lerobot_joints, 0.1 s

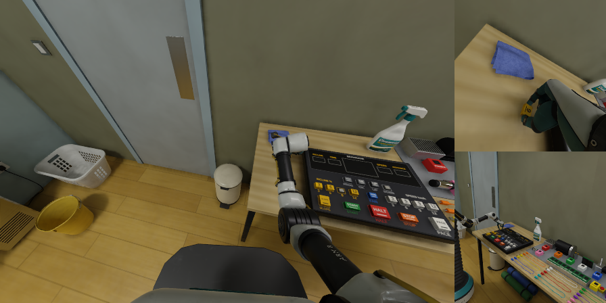R joints 34 1 65 -19 -67 33, 620 -295 24, 0 0 -100, 85 -52 1, 12, tips 15 26 124, 16 62 126, 6 44 67, -10 40 59, -21 39 53. Torso joints 399. Base. Camera 77 1 649, 66 4 -75, 5 -100 0
{"j1.pos": 34.1, "j2.pos": 1.3, "j3.pos": 65.5, "j4.pos": -18.9, "j5.pos": -67.0, "j6.pos": 33.5, "grip.pos": 12, "thumb_x.pos": 14.7, "thumb_y.pos": 26.3, "thumb_z.pos": 124.4, "index_x.pos": 16.0, "index_y.pos": 62.1, "index_z.pos": 125.8, "middle_x.pos": 6.4, "middle_y.pos": 43.8, "middle_z.pos": 66.6, "ring_x.pos": -10.0, "ring_y.pos": 39.6, "ring_z.pos": 59.0, "little_x.pos": -21.0, "little_y.pos": 39.0, "little_z.pos": 53.5, "t1.pos": 398.8, "forward.pos": 0.0, "left.pos": 0.0, "turn_left.pos": 0.0}

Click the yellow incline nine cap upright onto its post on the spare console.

{"j1.pos": 34.4, "j2.pos": 2.4, "j3.pos": 72.9, "j4.pos": -15.3, "j5.pos": -73.3, "j6.pos": 28.0, "grip.pos": 0, "thumb_x.pos": 15.9, "thumb_y.pos": 39.9, "thumb_z.pos": 120.7, "index_x.pos": 17.7, "index_y.pos": 49.1, "index_z.pos": 121.8, "middle_x.pos": 6.4, "middle_y.pos": 43.8, "middle_z.pos": 63.9, "ring_x.pos": -9.5, "ring_y.pos": 40.7, "ring_z.pos": 57.0, "little_x.pos": -20.7, "little_y.pos": 39.9, "little_z.pos": 52.0, "t1.pos": 398.8, "forward.pos": 0.0, "left.pos": 0.0, "turn_left.pos": 0.0}
